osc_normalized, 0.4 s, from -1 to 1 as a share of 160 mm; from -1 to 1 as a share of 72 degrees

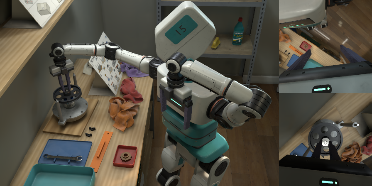R 415 -641 219, 0 0 -100, -100 5 0, 27. L 271 139 447, 0 0 -100, 0 100 0, 128. Base. Camera 951 866 1330, -46 -65 -61, -80 60 -4

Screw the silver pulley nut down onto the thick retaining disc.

[0.000, -0.001, 0.003, 0.000, -0.001, 0.177, 0.83, 0.000, 0.000, 0.000, 0.000, 0.000, 0.000, -1.00, 0.000, 0.000, 0.000]
